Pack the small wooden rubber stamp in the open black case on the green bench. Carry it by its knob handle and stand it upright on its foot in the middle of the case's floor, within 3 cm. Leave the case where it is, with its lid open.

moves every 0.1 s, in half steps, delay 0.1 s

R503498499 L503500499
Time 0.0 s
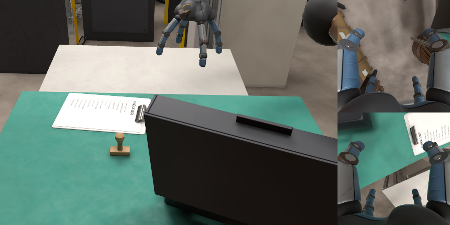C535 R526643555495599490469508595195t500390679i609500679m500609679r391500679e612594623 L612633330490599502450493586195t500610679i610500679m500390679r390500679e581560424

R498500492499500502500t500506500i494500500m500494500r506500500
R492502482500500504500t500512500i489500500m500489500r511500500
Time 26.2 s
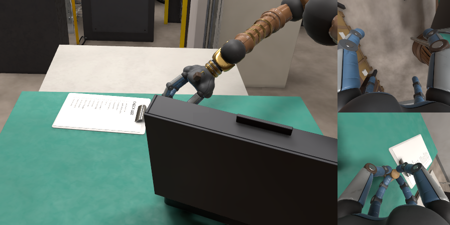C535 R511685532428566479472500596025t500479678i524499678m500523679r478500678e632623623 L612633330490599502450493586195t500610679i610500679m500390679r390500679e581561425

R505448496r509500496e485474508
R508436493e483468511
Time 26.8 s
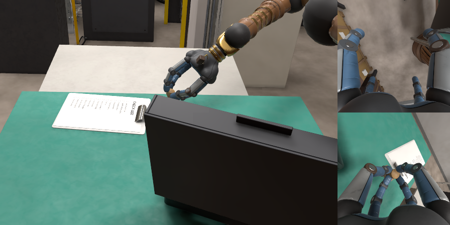C535 R512670531428566479472500596025t500479678i523499678m500523678r478500678e629616626 L612633330490599502450493586195t500610679i610500679m500390679r390500679e581561425

hold
hold
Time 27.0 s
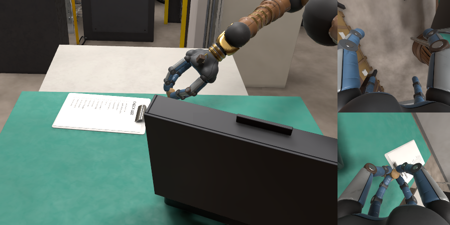C535 R512670531428566479472500596025t500479678i523499678m500523678r478500679e629616626 L612633330490599502450493586195t500610679i610500679m500390679r390500679e581561425

R508476493
R516452483e487484500
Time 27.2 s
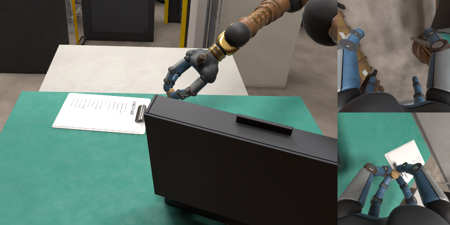C535 R512668530428566479472500596025t500479678i523499678m500523678r478500679e629616626 L611633330490599502450493586195t500610679i610500679m500390679r390500679e581561425

R525436470t500508496i488501495m501488494r512500494e479476498
R533430454e472478492
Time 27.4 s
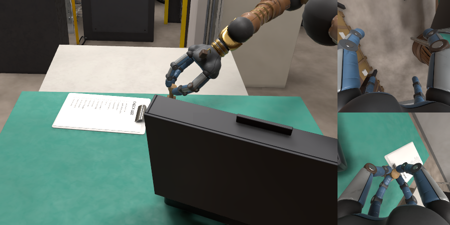C535 R515661527428566479472500596024t500479678i523499678m500523678r478500679e627613626 L612633330490599502450493586195t500610679i610500679m500390679r390500679e581561425

R544434439i487501494m502487494r513500493e466484482
R554444429500498500500t500509495i486501493m502486493r514500492e464490474
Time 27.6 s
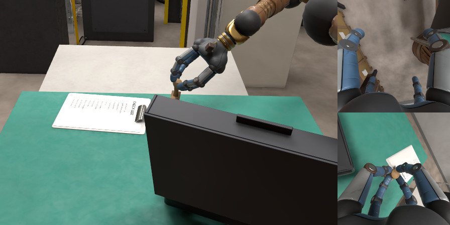C535 R520654521428566479472500596024t500479678i523499679m500523678r478500679e624611625 L612633330490599502450493586195t500610679i610500679m500390679r390500679e581561425

R559456423502496501500e462496469
R561468419503496499500m501486493e456502459
